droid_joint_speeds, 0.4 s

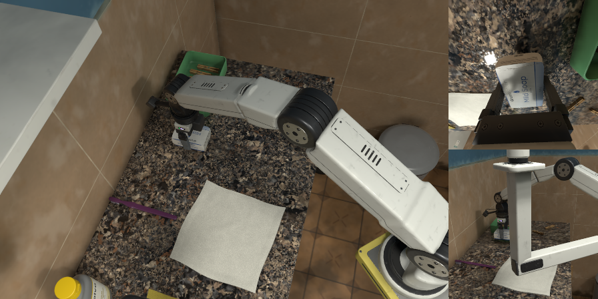R joints -25 58 62 0 60 -20, 650 249 969, 0 0 -100, 70 -71 0, 61. Camera 96 375 1834, 47 -18 -86, -47 -88 -7

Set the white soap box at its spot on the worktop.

[0.00, -0.06, 0.07, 0.00, -0.01, 0.00, 0.25]
